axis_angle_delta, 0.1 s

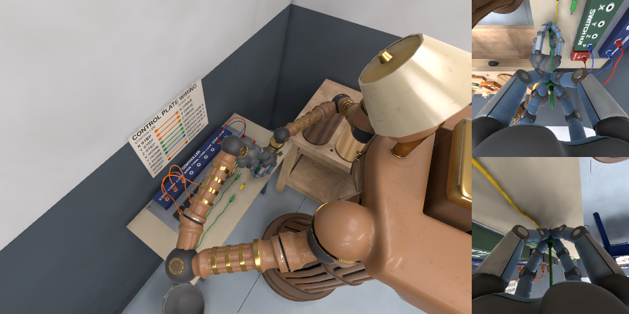R 465 -93 38, 20 50 -84, -34 84 42, 10, tips 0 -15 178, 15 0 178, 0 15 178, -16 0 177. L 473 -34 300, -5 -50 -86, 76 54 -36, 9, tips 0 13 176, 13 0 178, 0 -15 177, -16 0 177. Base. Camera 230 510 1221, 28 -46 -84, -86 -50 -1

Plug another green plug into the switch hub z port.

right position: 0.0 0.0 0.0; gripper: 0.0; thumb: 0.0 2.2 -1.4; index: -3.2 0.0 -2.3; middle: 0.0 -3.2 -2.3; ring: 2.9 0.0 -2.1
left position: 0.0 0.0 0.0; gripper: 0.0; thumb: 0.2 -3.0 -2.4; index: -4.0 -0.1 -3.3; middle: -0.4 4.1 -3.3; ring: 3.6 0.3 -2.6
base: 0.0 0.0 0.0
